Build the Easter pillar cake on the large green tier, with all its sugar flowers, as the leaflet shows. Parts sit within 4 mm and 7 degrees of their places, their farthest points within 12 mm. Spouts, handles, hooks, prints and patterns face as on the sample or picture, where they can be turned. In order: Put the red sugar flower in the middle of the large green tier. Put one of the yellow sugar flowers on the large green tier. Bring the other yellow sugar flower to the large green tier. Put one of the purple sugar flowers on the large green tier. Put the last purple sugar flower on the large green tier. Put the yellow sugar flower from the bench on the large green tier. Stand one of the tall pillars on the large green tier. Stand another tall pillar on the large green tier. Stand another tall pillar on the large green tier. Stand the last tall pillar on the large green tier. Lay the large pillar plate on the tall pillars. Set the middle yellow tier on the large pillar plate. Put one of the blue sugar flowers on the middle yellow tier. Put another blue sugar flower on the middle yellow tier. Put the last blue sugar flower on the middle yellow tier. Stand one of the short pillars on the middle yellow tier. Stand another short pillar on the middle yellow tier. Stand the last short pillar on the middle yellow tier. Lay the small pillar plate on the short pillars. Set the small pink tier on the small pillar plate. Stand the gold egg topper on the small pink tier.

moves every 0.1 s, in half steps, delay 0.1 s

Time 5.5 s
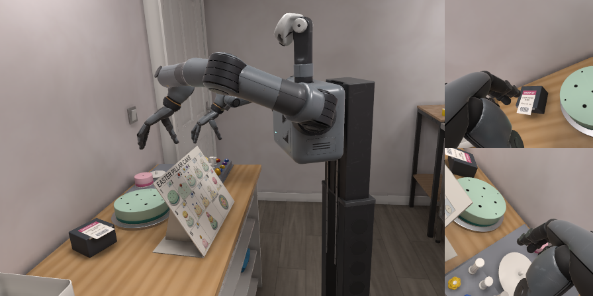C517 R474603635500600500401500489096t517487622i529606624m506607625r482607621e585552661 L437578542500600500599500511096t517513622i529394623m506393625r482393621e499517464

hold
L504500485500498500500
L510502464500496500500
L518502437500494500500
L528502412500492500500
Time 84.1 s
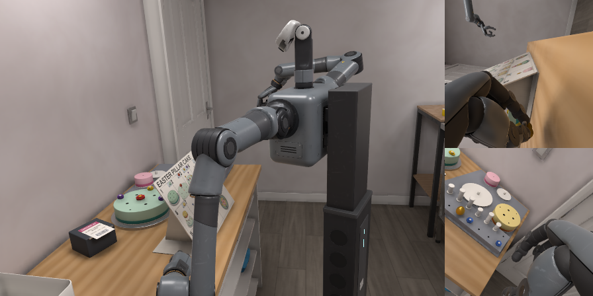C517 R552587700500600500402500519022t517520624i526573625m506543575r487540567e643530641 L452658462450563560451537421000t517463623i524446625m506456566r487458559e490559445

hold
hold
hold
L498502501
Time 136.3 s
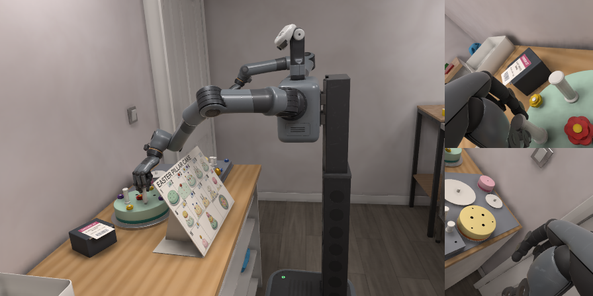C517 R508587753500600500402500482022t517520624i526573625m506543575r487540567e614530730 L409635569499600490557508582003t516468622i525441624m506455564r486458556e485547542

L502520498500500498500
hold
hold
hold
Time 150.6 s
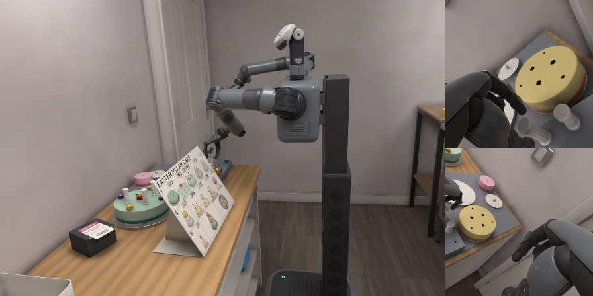C517 R507587753500600500402500482022t517520624i526573625m506543575r487540567e614530730 L475644686492600496599508485017t517477624i526430625m506456575r487459566e492555605

L500508498i499511500
Lt501495499i500505499
Lt501490496i499510496m500500497r500500498
Lt503483494i499516493r500500497
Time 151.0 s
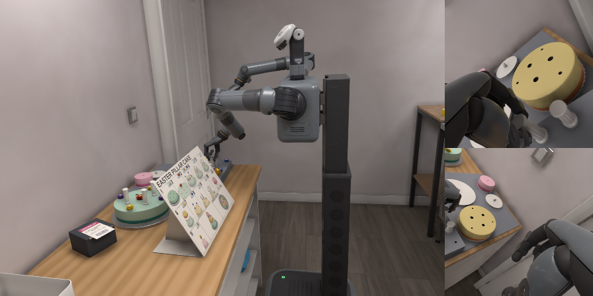C517 R507587753500600500402500482022t517520624i526573625m506543575r487540567e614530730 L475645686492600496599508485004t516468624i525438625m506456575r487459566e492555605

Lt502482494m500500497
L500500500i499516494m500500497r500500497
Lm500500497r500500497
Lt505484495m500500497
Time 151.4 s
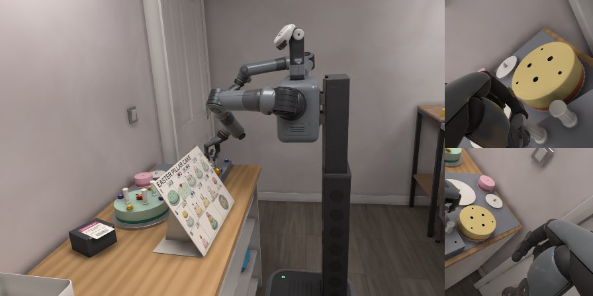C517 R507587753500600500402500482022t517520624i526573625m506543575r487540567e614530730 L475645686492600496599508485002t515466623i525440624m506456571r487459563e492555605

L500496500m500500497r500500497
L500480500
L500460498m500500497r500499497
L498442496
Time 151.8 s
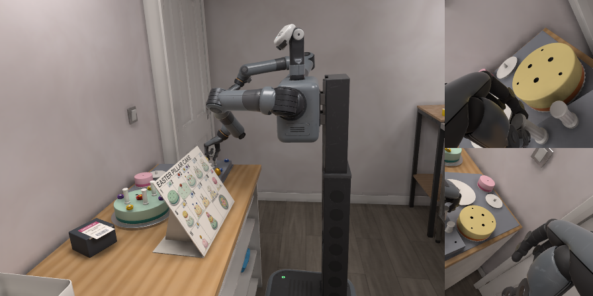C517 R507587753500600500402500482022t517520624i526573625m506543575r487540567e614530730 L475644686492600496599508485002t515467623i525440624m506456568r487459560e492554605

L492432490m500500497r500499498e491452478
L473426471
L454432448
L437452427500498500500m500499499r500499499
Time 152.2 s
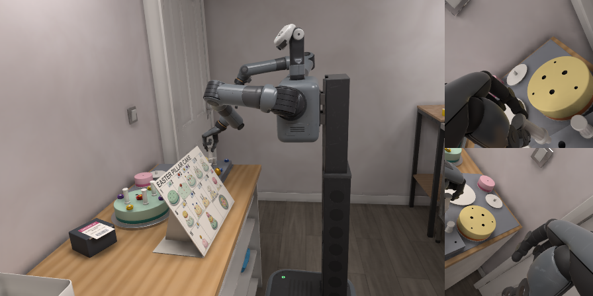C517 R507587753500600500402500482022t517520624i526573625m506543575r487540567e614530730 L472630683491600496599508485002t515467623i525440624m506456564r487458557e489545599

L426474413e477470417
L420490407498498500500e481478415
L420494409500496500500e487482417
L422498409
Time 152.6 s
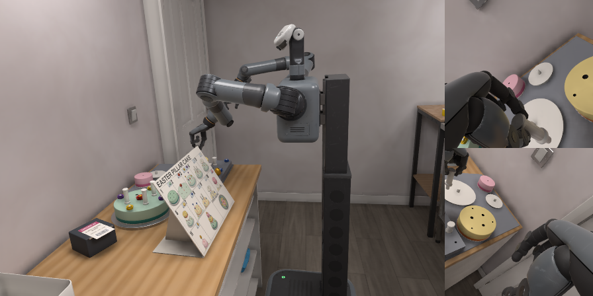C517 R507587753500600500402500482022t517520624i526573625m506543575r487540567e614530730 L457622665491600496599508486002t515467623i525440624m506455563r486457556e484538581

L422496409498498500500
L422496409498498500500e501492426
L422496409500498500500e505492430
L422496409500496500500e507498436
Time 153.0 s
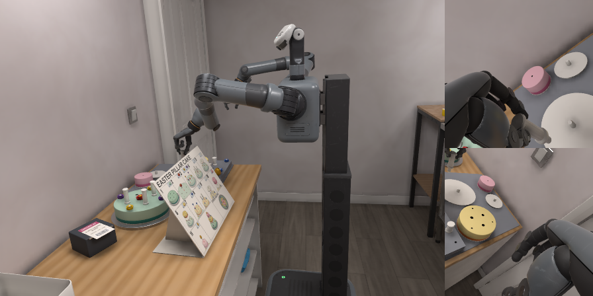C517 R507587753500600500402500482022t517520624i526573625m506543575r487540567e614530730 L440622646491600496599508488002t515467623i525440624m506455563r486457556e483536563

L420496409e508502440
L420496409500498500500e510502446
L422496409500498500500e512500452
L422494409e512502456
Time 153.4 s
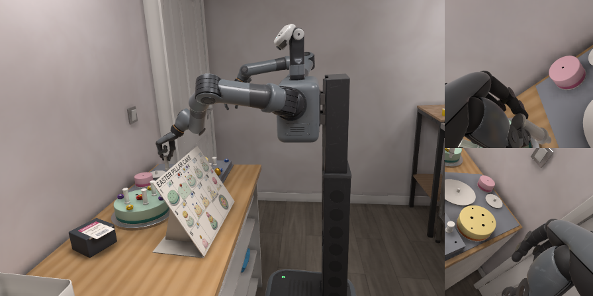C517 R507587753500600500402500482022t517520624i526573625m506543575r487540567e614530730 L420621623492600496599508490002t515467623i525440624m506455563r486457556e486536547

L424496411500498500500e509504464
L429498417500496500500e507506474
L437498425e505506482
L450502442500498502500
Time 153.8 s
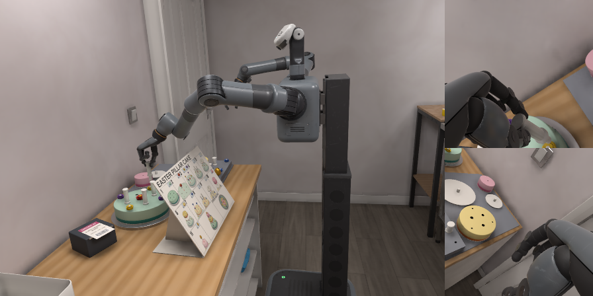C517 R507587753500600500402500482022t517520624i526573625m506543575r487540567e614530730 L406620606492600496599507492002t515467623i525440624m506455563r486457556e487537542

L462506456t506483494
L469514465
L473520469
L483528479
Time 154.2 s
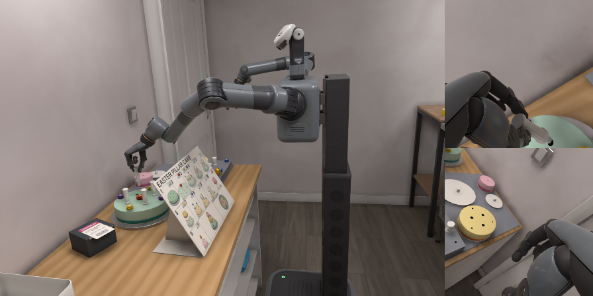C517 R507587753500600500402500482022t517520624i526573625m506543575r487540567e614530730 L396622596492600496599508493002t516466623i525439624m506455563r486457556e487539540

L489530488
L496520496
hold
L502500500t503484494
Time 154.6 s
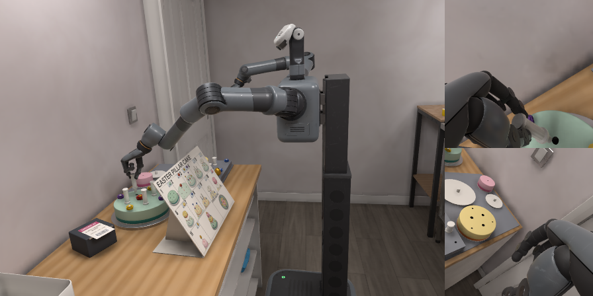C517 R507587753500600500402500482022t517520624i526573625m506543575r487540567e614530730 L393627592491600496599508493002t517466623i525439624m506455563r486457556e486543541

hold
hold
hold
L500506504
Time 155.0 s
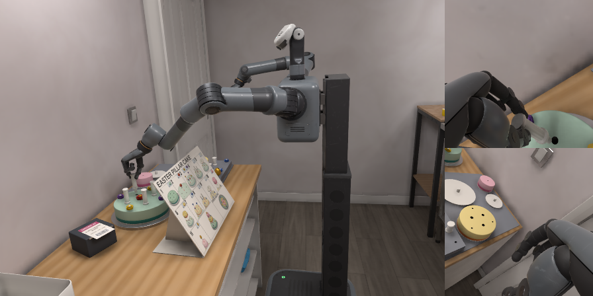C517 R507587753500600500402500482022t517520624i526573625m506543575r487540567e614530730 L393627592491600496599508493002t516466623i525439624m506455563r486457556e486543541

L502512506
L502512506
L500508502502500502500
L500508500
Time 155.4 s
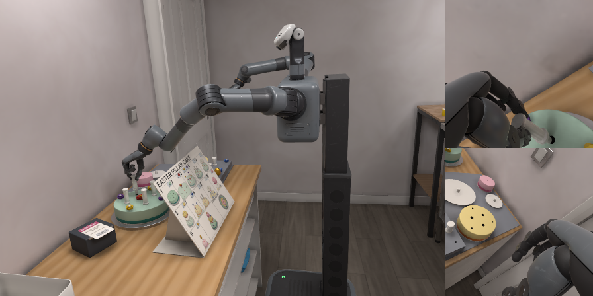C517 R507587753500600500402500482022t517520624i526573625m506543575r487540567e614530730 L394629593491600495599508493002t516466623i525439624m506455563r486457556e486545541

L500508498500500500500
L500506500
Le500496504
hold
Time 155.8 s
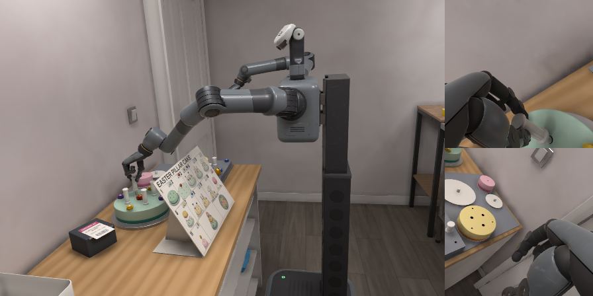C517 R507587753500600500402500482022t517520624i526573625m506543575r487540567e614530730 L393631593491599496599509493002t516466623i525439624m506455563r486457556e485546541

hold
L500508500
L500516500
L500524500t505484495i499517493
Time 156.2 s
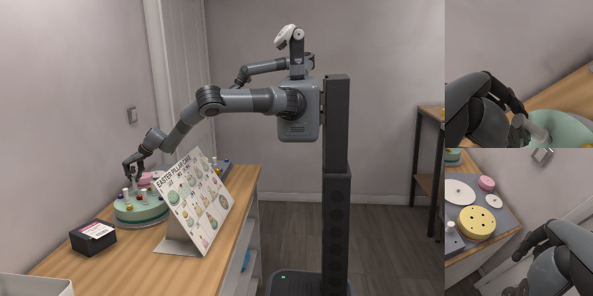C517 R507587753500600500402500482022t517520624i526573625m506543575r487540567e614530730 L393631593491599496599509493002t516466623i525439624m506455563r486457556e485545542

L502528498
L502530498
L500528498
L500528498
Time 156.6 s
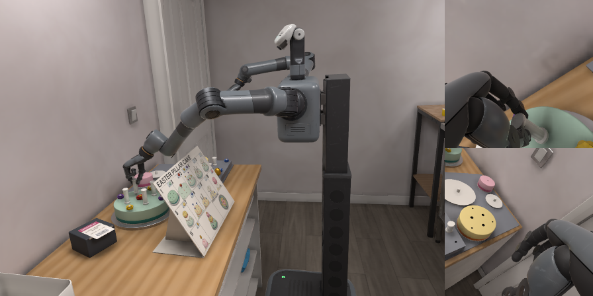C517 R508587753500600500402500482022t517520624i526573625m506543575r487540567e614530730 L394635594490599496599509493002t516466623i525440624m506455563r486457556e485548542

L500526498
L500520498
L500520498
hold
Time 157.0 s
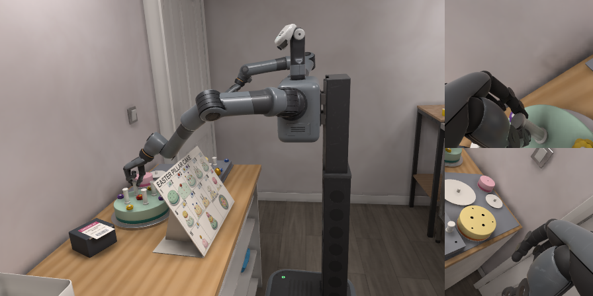C517 R508587753500600500402500482022t517520624i526573625m506543575r487540567e614530730 L394637594490599496599510493002t516466623i525440624m506455563r486457556e485549543

hold
L500510498t502492498i499508497
L500502498t501500500i500501500
L500500498t500501500i500499500
Lt500502500i500499500
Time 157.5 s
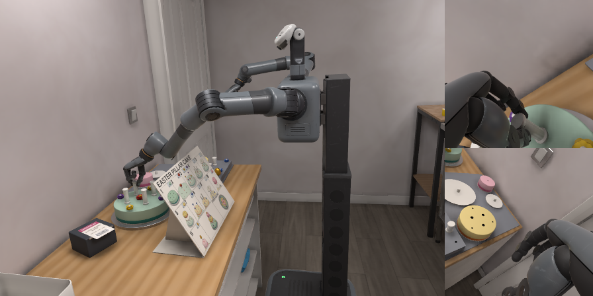C517 R507587753500600500402500482022t517520624i526573625m506543575r487540567e614530730 L394636594491599496599509493003t516467623i525439624m506455563r486457556e485549542

Lt500502500i500498500
L500498500t500502500i500498500
L500478500t501508500i501491500m500501504r500501504e502478502
L498456500t501508500m500501507r500501505
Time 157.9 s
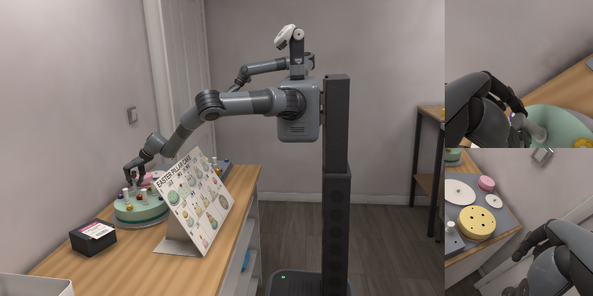C517 R507587753500600500402500482022t517520624i526573625m506543575r487540567e614530730 L394636594491600496599509493007t516470623i525436625m506455563r486457556e485549542

L500446500t501507500m500501509r500501505
L502452498i500498500m500500506r500501505
L502468500m500500504r500501505
Lm500500503r500501504
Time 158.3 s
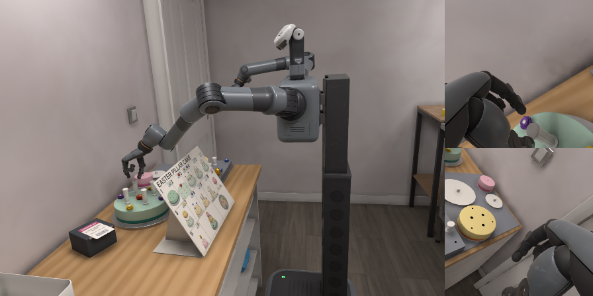C517 R507587753500600500402500482022t517520624i526573625m506543575r487540567e614530730 L394626593491599496599509493018t517477623i526428625m506457572r487459562e486542541

L498500500r500501503
hold
hold
Lt500504501i500495502m500500504
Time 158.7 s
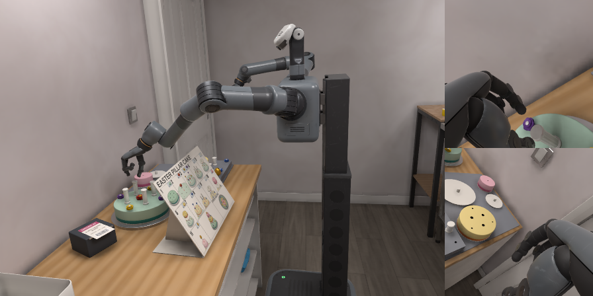C517 R507587753500600500402500482022t517520624i526573625m506543575r487540567e614530730 L393625593491599496599509493019t517478623i526429625m506457575r487460567e486542541

Lt500514502i501484502m500497520
Lt500525501i503473500m500476541
Lt500527499i503473498m500444544
Lt500523497m500446530
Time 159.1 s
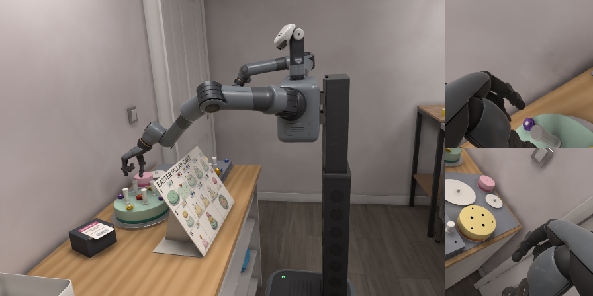C517 R507587753500600500402500482022t517520624i526573625m506543575r487540567e614530730 L394625593491599496599509493040t517490625i527414627m506454596r487460567e486542541

Li501491497m500462510
Li500497499m500481500
Li500498499
hold
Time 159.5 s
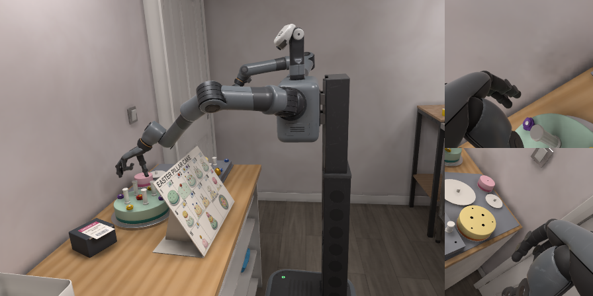C517 R507587753500600500402500482022t517520624i526573625m506543575r487540567e614530730 L393625593491599496599509493096t517512622i529395624m506399625r487460567e486542541

hold
hold
hold
L506488510
L515480525500498500500t500491502i499508502m500502500
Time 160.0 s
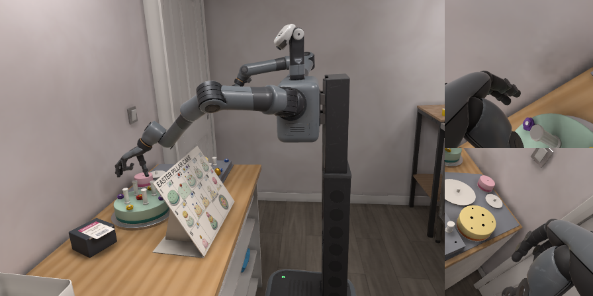C517 R507587753500600500402500482022t517520624i526573625m506543575r487540567e614530730 L393625593491599496599509493096t517513622i529394623m506393625r487460567e486542541

L530494551500492500500t500486502i499513502m500508500
L545520576502486498500t500483501i498516501m500511500e486504537
L556536594502484498500t500488500i499512500m500512500e482512553
L560542603500484500500t500490500i499510500m500512500e481518563
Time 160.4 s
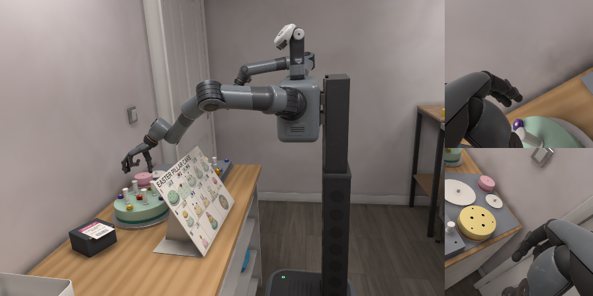C517 R507587753500600500402500482022t517520624i526573625m506543575r487540567e614530730 L400625604492600496600508499080t517500624i528406625m506400625r487460567e485541545

L562546605500486498500t500488500i499511500m500512500e481526573
L562544605502486498500t500485500i499511500m500512500e485530577
L562546603502484498500t500487500i499511500m500512500e491534582
L562546603502484498500t500491500m500512500e496538586
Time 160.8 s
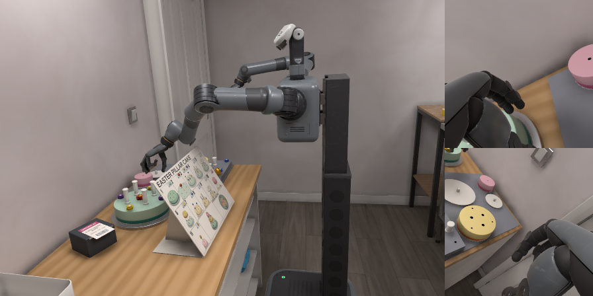C517 R507587753500600500402500482022t517520624i526573625m506543575r487540567e614530730 L413634626493600496599507510052t517486624i527420625m506415625r487460567e481546560

L562544603502484500500t500498500i499506500m500512500e502544588
L560544599502484500500t500498500i500504500m500505500e510544592
L551540584502486498500t500501500i500502500m500501500
L541534566500488498500t500494499i500504499m500502499r500500499
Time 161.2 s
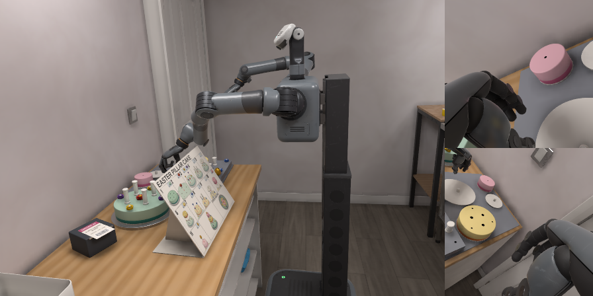C517 R507587753500600500402500482022t517520624i526573625m506543575r487540567e614530730 L426644649495600497597506523033t517478624i526428625m506428625r487460567e482555580

L528530545t500498500i500501500m500502500r500499500
L517528529t500496499i500502499m500503499
L508518512t500501500i500499500m500501500r500500501
hold
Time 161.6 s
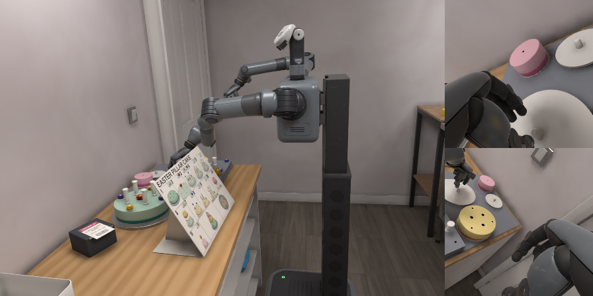C517 R507587753500600500402500482022t517520624i526573625m506543575r487540567e614530730 L433651660496600496596505528028t517475623i526431625m506430624r487459566e485563591

hold
hold
L500500500
L500502500
L498518500
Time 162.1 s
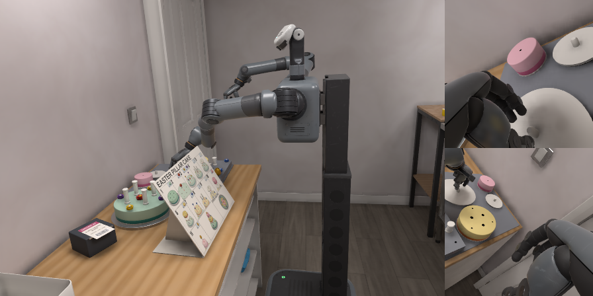C517 R507587753500600500402500482022t517520624i526573625m506543575r487540567e614530730 L433652660496600497596505528029t517476623i526430624m506430624r487460567e486564591

L498534500t500498500i500502500m500502500
L500536500t500496500i500504500m500504500
L500528500m500504500
Lt500496500i500504500m500504500
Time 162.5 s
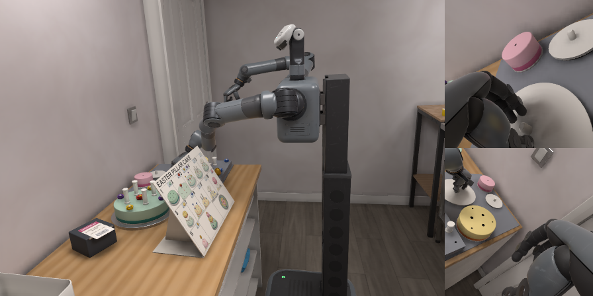C517 R507587753500600500402500482022t517520624i526573625m506543575r487540567e614530730 L433658660496600496596505528026t517474623i525432624m506432624r487460567e487568593

L500504500t500497500i500504500m500505500
Lt500497500i500504500
Lt500496500i500504500m500505500
Lt500496500i500504500m500505500
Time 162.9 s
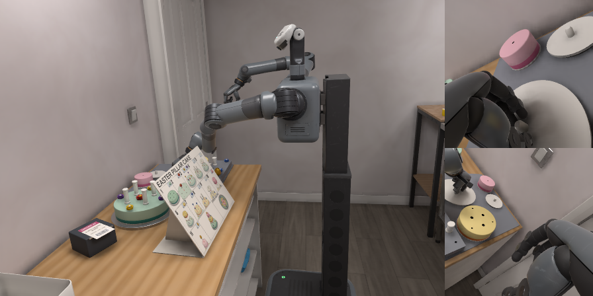C517 R508587753500600500402500482022t517520624i526573625m506543575r487540567e614530730 L433659660496600497596505528018t517471623i525437624m506437624r487460567e487569593

Lt500496500i500504500m500505500
Lt500495500i500504500m500502500
Lt500495500i500505500m500499500
Lt500495500i500505500
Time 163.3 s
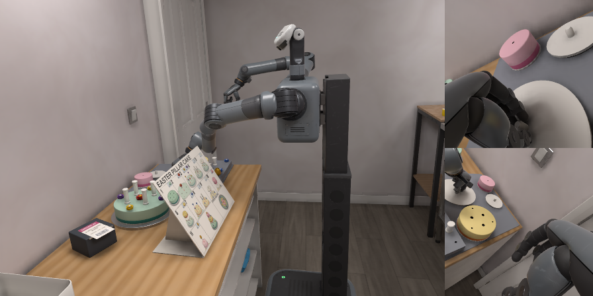C517 R507587753500600500402500482022t517520624i526573625m506543575r487540567e614530730 L433659660496600497596505528010t516468624i525441625m506441625r487460567e487569593

Lt500495500i500499500
Lt501494498i500503499m500504499r500500499
Lt502487495i499507497m500508497r500500497
Lt503482493i499511496m500510496
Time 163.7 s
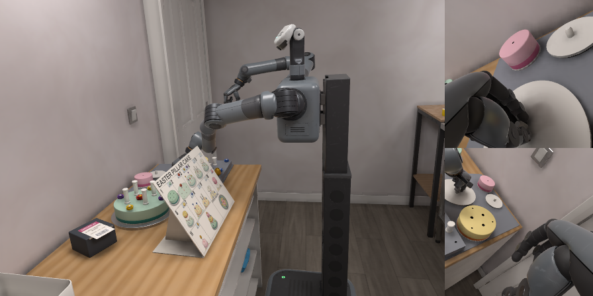C517 R507587753500600500402500482022t517520624i526573625m506543575r487540567e614530730 L433659660496600497596505528007t516465624i524442625m506441625r487460567e487569593

Lr500500497
Li499510496r500500497
L500498498r500500497e500492502
L500480498r500500497e496478496
L498456498e490466490
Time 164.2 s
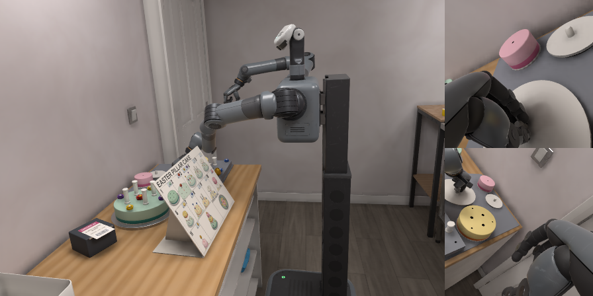C517 R507587753500600500402500482022t517520624i526573625m506543575r487540567e614530730 L433660660496600497596505528004t516464623i524444624m506442624r487460562e487569593

L494426490r500500497e483450475
L491404478e480434461
L484396457e480424441
L475404437500502500500r500499498e483428425
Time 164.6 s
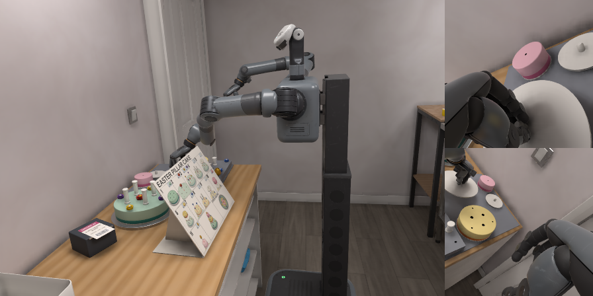C517 R507588753500600500402500482022t517520624i526573625m506543575r487540567e614530730 L432645658495600497596505528004t516464623i524444624m506442624r487460559e484558588

L465422417500510500500e488436407
L460440402500518500500e494446396
L458456394500518498500r500499499e502460394
L456464390500516498500e510468398
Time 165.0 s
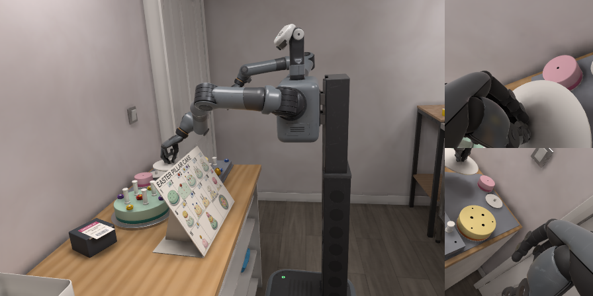C517 R507587753500600500402500482022t517520624i526573625m506543575r487540567e614530730 L425628641495600497598506521004t516464623i524444624m506442624r487459557e481544569

L457468390500514500500e518472405
L458470392500512500500e524476411
L458470392498514500500e527482417
L456470392498514500500e531484423
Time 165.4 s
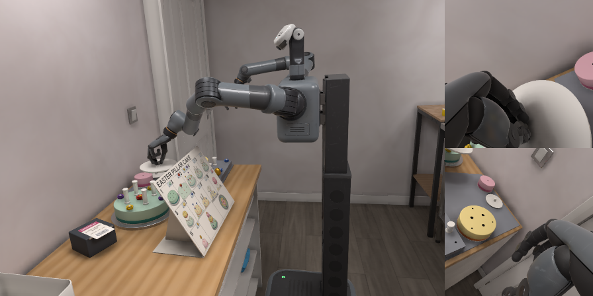C517 R507587753500600500402500482022t517520624i526573625m506543575r487540567e614530730 L415620614495600498600505508004t516464623i524444624m506442624r487458557e486537543

L458474396500516500500e533488431
L462482404500516500500e530492443
L469492421500512500500
L477502439500508500500
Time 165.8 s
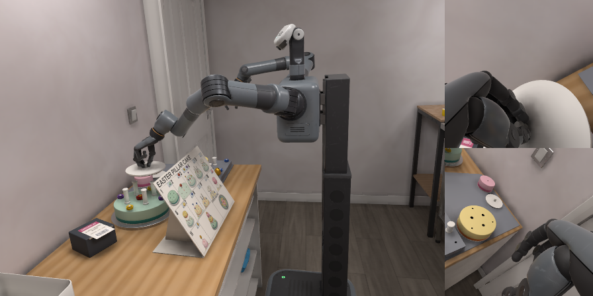C517 R507587753500600500402500482022t517520624i526573625m506543575r487540567e614530730 L407616595494600498600506498004t516464623i524444624m506442624r487458557e492536532

L482518451
L484528461
L489536474
L495536488
